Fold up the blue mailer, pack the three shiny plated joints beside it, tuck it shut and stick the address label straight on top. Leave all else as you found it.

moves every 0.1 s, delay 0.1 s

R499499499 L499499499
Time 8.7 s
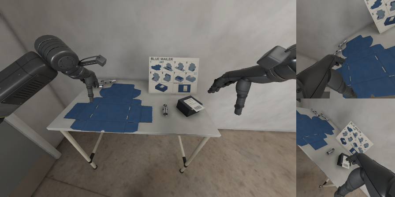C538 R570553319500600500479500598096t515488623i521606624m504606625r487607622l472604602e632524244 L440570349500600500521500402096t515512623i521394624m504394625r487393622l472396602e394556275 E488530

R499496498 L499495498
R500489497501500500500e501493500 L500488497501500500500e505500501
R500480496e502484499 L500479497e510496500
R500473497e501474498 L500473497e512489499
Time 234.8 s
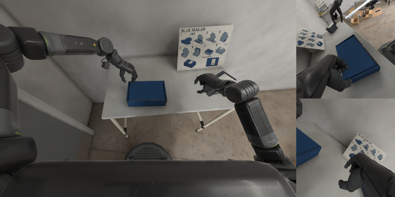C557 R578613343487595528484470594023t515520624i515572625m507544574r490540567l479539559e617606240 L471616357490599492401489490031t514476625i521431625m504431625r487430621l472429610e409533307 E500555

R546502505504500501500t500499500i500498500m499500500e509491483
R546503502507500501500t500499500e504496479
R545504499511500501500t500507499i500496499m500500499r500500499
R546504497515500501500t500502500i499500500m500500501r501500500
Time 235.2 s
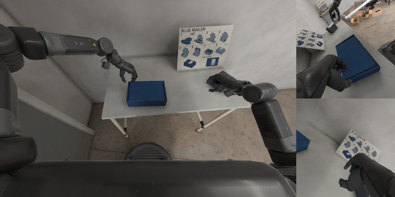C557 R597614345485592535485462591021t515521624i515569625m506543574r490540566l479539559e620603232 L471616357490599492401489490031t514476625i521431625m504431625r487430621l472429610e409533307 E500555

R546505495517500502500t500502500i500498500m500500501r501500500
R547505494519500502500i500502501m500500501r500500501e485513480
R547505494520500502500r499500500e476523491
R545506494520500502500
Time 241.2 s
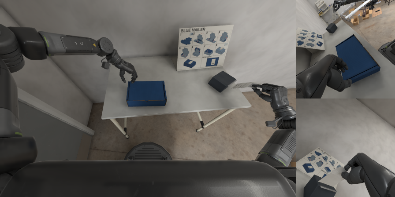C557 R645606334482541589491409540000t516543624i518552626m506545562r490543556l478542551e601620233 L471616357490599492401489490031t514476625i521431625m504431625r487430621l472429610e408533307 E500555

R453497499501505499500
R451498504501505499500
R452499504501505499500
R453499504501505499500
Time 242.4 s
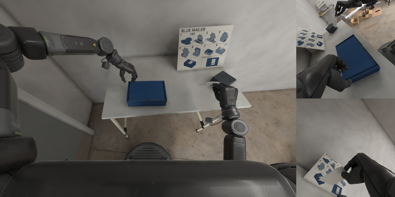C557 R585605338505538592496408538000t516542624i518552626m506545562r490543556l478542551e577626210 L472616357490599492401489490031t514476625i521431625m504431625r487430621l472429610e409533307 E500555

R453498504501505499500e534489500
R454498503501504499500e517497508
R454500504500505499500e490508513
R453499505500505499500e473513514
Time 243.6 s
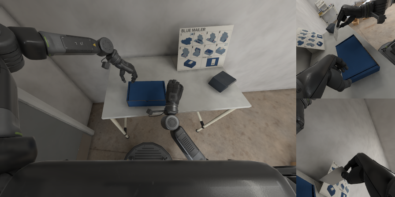C557 R530604343526534590499407536000t516542624i518552626m506545562r490543556l478542551e570632235 L472616357490599492401489490031t514476625i521431625m504431625r487430621l472429610e409533307 E500555

R454504500500502499500e481501534
R455506498500502499500e471501521
R454508496
R455509495
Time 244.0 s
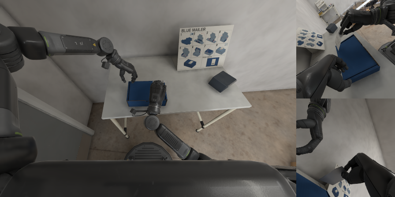C557 R511607343530534589499407536000t516542624i518552626m506545562r490543556l478542551e559632244 L472616357490599492401489490031t514476625i521431625m504431625r487430621l472429610e409533307 E500555

R466509495
R483510496
R497511497
R502512498
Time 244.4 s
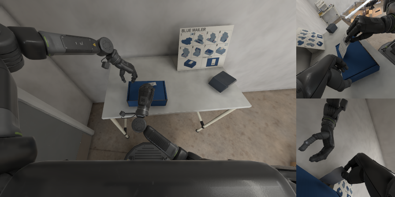C557 R502612341530534589499407536000t516542624i518552626m506545562r490543556l478542551e553632245 L472616357490599492401489490031t514476625i521431625m504431625r487430621l472429610e410533307 E500555

R502511497
R501510496
R501508495
R501508494
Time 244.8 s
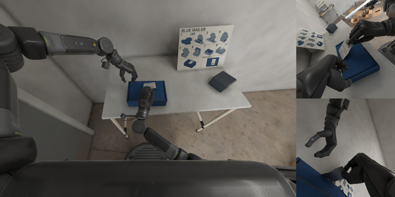C557 R502616340529534589499407536000t516542624i518552626m506545562r490543556l478542551e554632244 L472616357490599492401489490031t514476625i521431625m504431625r487430621l472429610e409533307 E500555

R501509495
R501509496
R501508496e503500501 L501499499
R501508496 L502499498500499500500
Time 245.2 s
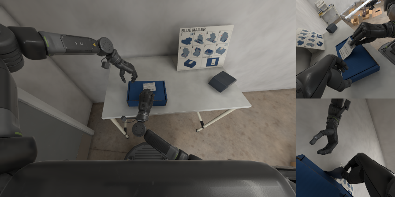C557 R502620338529534589499407536000t516542624i518552626m506545562r490543556l478542551e555632243 L472616357490599492401490490031t514476625i521431625m504431625r487430621l472429610e409533307 E500555

R501506497 Le498501499
L501499498
hold
hold
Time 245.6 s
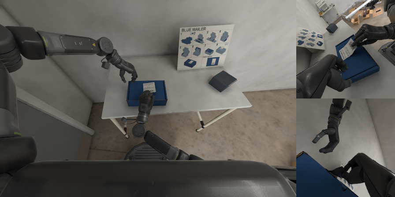C557 R502621338529534589499407536000t516542624i518552626m506545562r490543556l478542551e555632242 L472615356490599492401490489031t514476625i521431625m504431625r487430621l472429610e409533306 E500555

hold
hold
Rt505511496i501485494
R503500500 L502499500
L503499500
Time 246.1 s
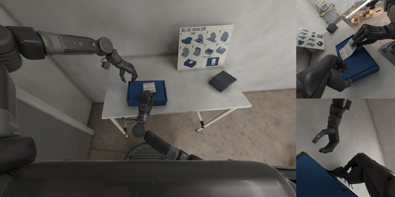C557 R502621338529534589499407536000t516542624i517552626m506545562r490543556l478542551e555632242 L472615356490599492401490489031t514476625i521431625m504431625r487430621l472429610e409533306 E500555

hold
Ri502487494
hold
L502499499
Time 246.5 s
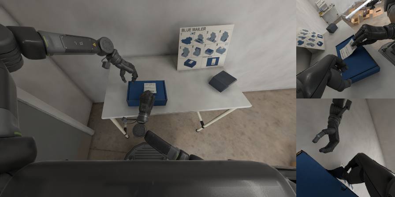C557 R502621338529534589499407536000t517542624i517552625m506545562r490543556l478542551e555632242 L472615356490599492401490489031t514476625i521431625m504431625r487430621l472429610e409533306 E500555

L517501496
L534503493
L546504491
L547505490
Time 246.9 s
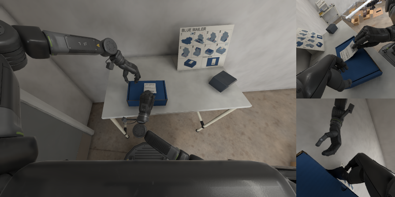C557 R503621338530534589499407536000t517542624i517552625m506545562r490543556l478542551e556632242 L481616355490599492401489489031t514476625i521431625m504431625r487430621l472429610e416532309 E500555

L545510491
L540514493
L527515496
L511512499
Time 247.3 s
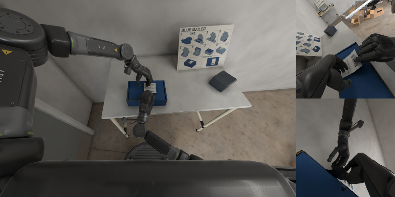C557 R502621338529534589499407536000t517542624i517552625m506545562r490543556l478542551e555632242 L499622352490599492401489489031t514476625i521431625m504431625r487430621l472429610e427534314 E500555

L501511499
Rt503509497i502489496 L499511499
R500497499t501504499i501496499 L498509499
R500496499t500501499i500501500 L497508499500500501500
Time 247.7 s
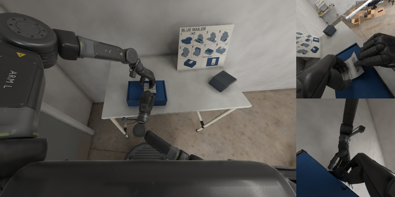C557 R502622338530534589499407536000t517540625i517551625m506545562r490543556l478542551e555632243 L500624352491599492401490489029t514476625i521433624m504431625r487430621l472429610e428536314 E500555

R500495499t499501499i499502500 L497507499i499496502
R500495498t499504499i500501500
R500495498t499505498i500501500 Li499495502m501498501
R500495497t499504498i500504500 Li500494502
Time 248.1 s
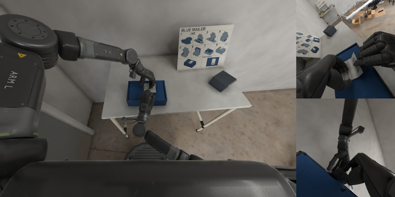C557 R502620338529534589499407536000t518534626i517552625m506545562r490543556l478542551e555632242 L500624352492599492401491489028t514476625i521434625m504432625r487430621l472429610e428536314 E500555

R500496496t498498498i499510500m500500502r500499502l500499501 Li500493502
R500496493t497498498m500499507r500498506l501498505 Lm500498501
R499497491t497500497m500499505r500499505l500499503 Li500493501
R499498491t497502498i499503501m500499507l501499505 Li500493501
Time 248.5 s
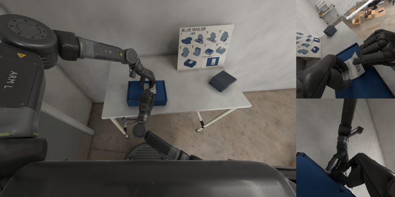C557 R502619336530534589499407536010t516528624i516562625m507544568r490541561l478540555e555632241 L500624352492599492401491489030t514476625i521432626m505432625r487430621l472429610e428536314 E500555

R499499492m500500505r500500502l501499504 Li500493501m499497502
R500499492t498503499m500500505r500500502
R499498491t498505499r500500502l500500502
R499498490r500500502 Li500493501
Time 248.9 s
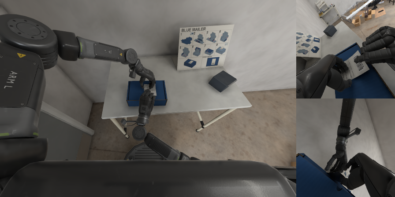C557 R502619334530534589499407536012t516526624i515564626m507543573r490541563l479539558e556632239 L500624352492599492401491489030t514476625i521432625m504432625r487430621l472429610e428536314 E500555

R499497489t497507498r500500502l500500501 Lm499496502
R499498489 Lm499495502
R499498487r500499501 Lm499494502
R498498486t498505499r500499501
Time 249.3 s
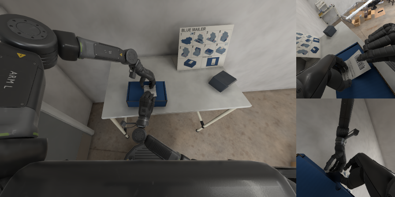C557 R502619330530534589499407536009t514530624i515563626m507543574r490541565l479539559e556633237 L500624352492599493401491489031t514476625i521429626m504432625r487430621l472429610e428536314 E500555

R498498485e504498492 Li500497500
R499499487t501499501 Lm500495502
R500500492t502497501 Li500499500m500495502
R501501497500500500500t502497501
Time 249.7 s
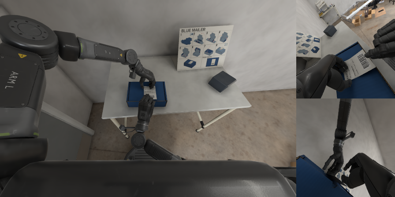C557 R501619325529534589499407536006t514532624i515563626m507543574r490540566l479539559e557633235 L500625353492599493401491489032t514476625i521428625m504431625r487430621l472429610e428537315 E500555

Li500500501m500494503
hold
Li500501500
hold
R500500502 Li500502500
Lm500493503
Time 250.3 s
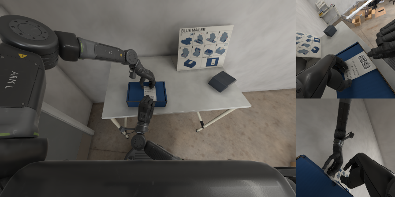C557 R501619325529534589499407536008t515531624i515563626m507543574r490540566l479539559e557633235 L500625353492599493401491489031t514476625i521428626m504432625r487430621l472429610e428536315 E500555

R500501502 Li500502500
Li500503500
R500500501
Li500503499m500492503
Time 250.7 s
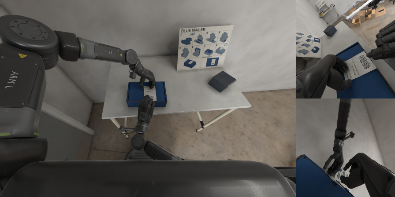C557 R501619326529534589499407536008t515531624i515563626m507543574r490540566l479539559e557633235 L500625353492599493401491489031t514476625i521429626m504432625r487430621l472429610e428536315 E500555

L498507500i500504499
L498506502
L498506504i500499500m500491503
L498505506
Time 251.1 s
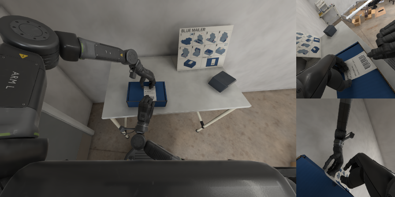C557 R501619326529534589499407536008t515531624i515563626m507543574r490540566l479539559e557633235 L500625353491599493401491489029t514476625i521432625m505432625r487430621l472429610e428537315 E500555

L498505507
L498505508m499491504
L498504507m499491504
L498504507
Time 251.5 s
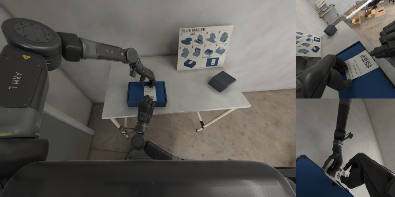C557 R501619326529534589499407536008t515531624i515563626m507543574r490540566l479539559e557633235 L500625356491599492401490489031t514476625i521431625m505430625r487430621l472429610e429538315 E500555

L498503506m498491504
L498500504
L499497503m498492503
L499496502
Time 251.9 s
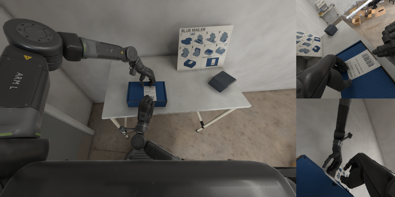C557 R501619326529534589499407536008t515531624i515563626m507543574r490540566l479539559e557633235 L499624357491599492401490489032t514476625i521431625m504427627r487430621l472429610e429538315 E500555

L500495500m499496501
L500496499m500500499
Lm501505498
Lm501507497
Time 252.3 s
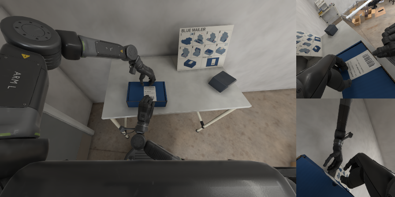C557 R501619325529534589499407536008t515531624i515563626m507543574r490540566l479539559e557633235 L499623356490599492401489489033t514476625i521431625m503426627r487430621l472429610e429537315 E500555

hold
hold
R518490494t500498500i500501499 L494500495
R535482489t500492500i500507499 L486501490500501500500
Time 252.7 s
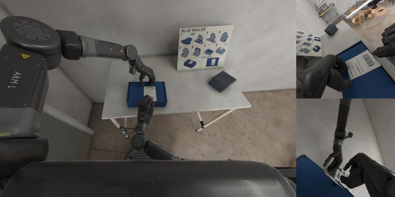C557 R506617324529534589499407536009t515529624i515564625m507543574r490540566l479539559e559633233 L498623355490599492401489489031t514476625i521431625m504430625r487430621l472429610e429537314 E500555

R546479491t500487500i500513500 L482501487
R547482497t500486500i499514500e541494493 L484502487500501500500
R549484504t500491500i500509500 L490505492500501500500
R548486508i500504500 L498507497
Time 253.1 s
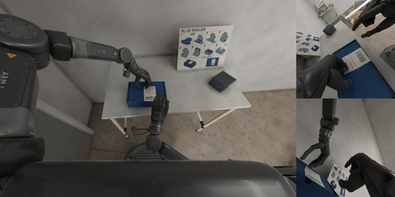C557 R525610324529534589499407536031t515515624i515579625m507543574r490540566l479539559e575630230 L492625352490599492401490491031t514476625i521431625m504430625r487430621l472429610e422536313 E500555

R549487510 L510506499
R548487510 L519503500
R548487509e543483501 L524502500m500497502
R548487509 L526502500i500498501m500496502
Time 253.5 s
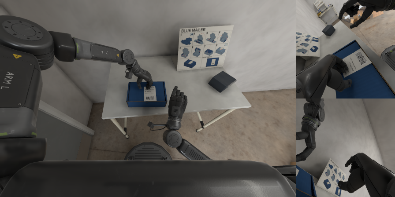C557 R545605328529534589499407536032t515514624i515579625m507543574r490540566l479539559e592625229 L499625352490599492401490491028t514476625i521433625m504434624r487430621l472429610e426536314 E500555

R549486510 L526502500m500495502e519506505
R545487509 L524502498i500497501e516509505
R527491506 L515502490i500496501m500494503e507503502
R510497502 L506502481i500496501m500494503e500497500
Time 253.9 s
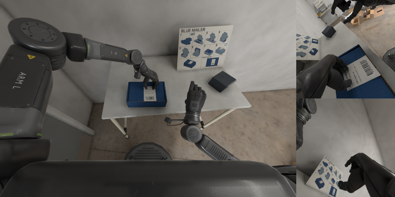C557 R559601331529534590499407536032t515514624i515579625m507543574r490540566l479539559e607615229 L506625351490599493401490491028t514476625i521433625m504433624r487430621l472429610e431538315 E500555

L500503475i500496501m500493503e495493498
R498499499 L497503476
R498499499500500500500 L489503483m500494502
L480503492
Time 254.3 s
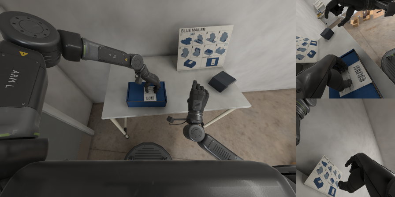C557 R559601331529534589499407536032t515514624i515579625m507543574r490540566l479539559e607615229 L506625343491599493401490491033t514476625i521429626m504429626r487430621l472429610e429534314 E500555

L475504497i500501500
L472504498i500502499m501500501
L471505499m501502501
L474505498m500503501
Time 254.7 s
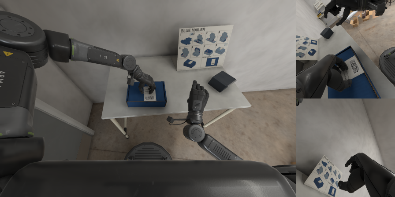C557 R559601331529534589499407536032t515514624i515579625m507543574r490540566l479539559e607615229 L495625342491599493401491491033t514476625i521431625m505426626r487430621l472429610e420534312 E500555

L482505490m500504501
L491505481m499504500
L496505476
L500504476
